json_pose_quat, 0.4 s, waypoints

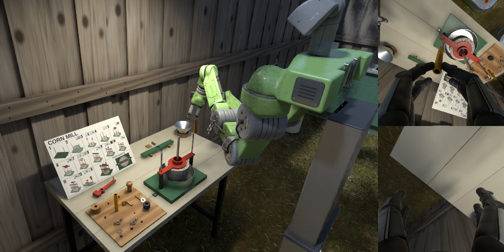R 596 -440 130, 10 -10 -99, 70 71 0, 126, tips 18 -77 145, 18 77 145, -18 78 145, -18 -77 145. L 575 -105 349, 25 7 -97, -50 86 -7, 9, tips 19 6 145, 18 -19 146, -18 -26 147, -18 26 146. Base. Camera -191 862 932, 56 -69 -46, -75 -66 7
{"right": {"position": [0.596, -0.440, 0.130], "rotation": [0.064, 0.378, 0.923, -0.026], "gripper": 0.126, "thumb": [0.018, -0.077, 0.145], "index": [0.018, 0.077, 0.145], "middle": [-0.018, 0.078, 0.145], "ring": [-0.018, -0.077, 0.145]}, "left": {"position": [0.575, -0.105, 0.349], "rotation": [0.130, -0.262, 0.956, -0.001], "gripper": 0.009, "thumb": [0.019, 0.006, 0.145], "index": [0.018, -0.019, 0.146], "middle": [-0.018, -0.026, 0.147], "ring": [-0.018, 0.026, 0.146]}, "base": [0.000, 0.000, 0.000]}

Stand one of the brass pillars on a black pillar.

{"right": {"position": [0.597, -0.440, 0.130]}, "left": {"position": [0.578, -0.104, 0.263], "gripper": 0.000, "thumb": [0.019, -0.007, 0.139], "index": [0.018, -0.001, 0.139]}}
